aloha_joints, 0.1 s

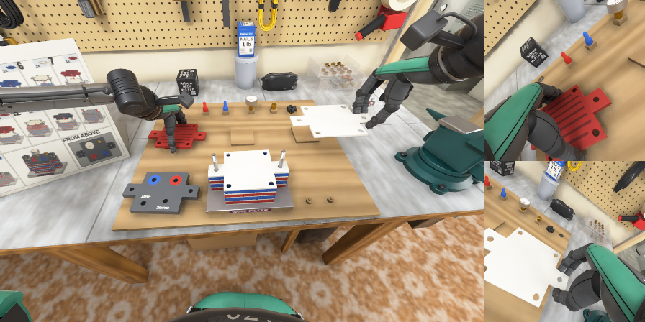R joints 127 78 -106 126 -100 68 -133, 455 -237 166, 2 7 -100, 99 10 2, 27, tips 16 26 124, 24 68 125, 6 68 125, -10 43 56, -22 42 51. L joints 111 60 -116 112 59 -55 66, 535 222 27, 1 -1 -100, -100 -2 -1, 96, tips 15 13 122, 21 -106 124, 4 -106 125, -12 -104 121, -28 -101 104. Torso joints 290. Base. Head 3 44. Camera 116 4 393, 66 4 -75, 5 -100 0
[1.941, 1.044, -2.027, 1.950, 1.032, -0.965, 1.145, 1.00, 0.015, 0.013, 0.122, 0.021, -0.106, 0.124, 0.004, -0.106, 0.125, -0.012, -0.104, 0.121, -0.028, -0.101, 0.104, 2.209, 1.355, -1.852, 2.202, -1.744, 1.188, -2.319, 0.29, 0.016, 0.026, 0.124, 0.024, 0.068, 0.125, 0.006, 0.068, 0.125, -0.010, 0.043, 0.056, -0.022, 0.042, 0.051, 0.290, 0.000, 0.000, 0.000, 0.054, 0.766]

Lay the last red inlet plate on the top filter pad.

[1.960, 1.050, -2.011, 1.955, 1.061, -0.987, 1.123, 0.92, 0.015, 0.005, 0.124, 0.021, -0.100, 0.126, 0.004, -0.105, 0.125, -0.012, -0.102, 0.121, -0.028, -0.101, 0.105, 2.210, 1.356, -1.852, 2.203, -1.744, 1.188, -2.319, 0.13, 0.017, 0.038, 0.122, 0.023, 0.060, 0.123, 0.006, 0.064, 0.123, -0.011, 0.042, 0.056, -0.022, 0.041, 0.051, 0.290, 0.000, 0.000, 0.000, 0.053, 0.764]
